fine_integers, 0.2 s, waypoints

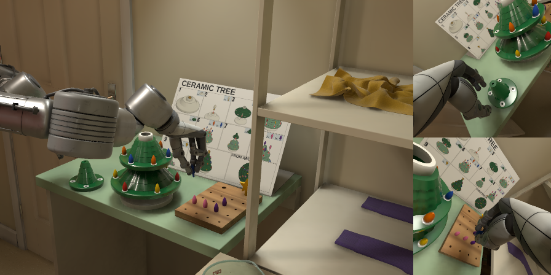R 696 -300 140, 13 -18 -97, 97 24 9, 4, tips 17 38 134, 26 60 135, 6 56 134, -11 45 62. L 494 47 101, 0 0 -100, -100 0 0, 44, tips 14 -21 134, 25 -81 135, 7 -81 135, -11 -44 71. Base. Camera 86 -1229 655, 54 76 -36, 82 -57 2
69612,-30019,14015,18116,22914,-912,378,1655,3841,13408,2586,6037,13537,640,5640,13432,-1066,4523,6234,49374,4678,10123,-22213,22214,3,4407,1368,-2070,13396,2548,-8107,13549,666,-8088,13550,-1071,-4355,7130,0,0,0

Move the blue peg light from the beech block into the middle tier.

70585,-26397,17584,18223,22831,-891,0,1655,4341,13308,2476,5573,13369,651,5491,13375,-1064,4525,6226,49404,4688,10113,-22218,22221,-5,4408,1370,-2025,13381,2547,-8113,13547,673,-8112,13546,-1069,-4355,7139,-6,6,-1
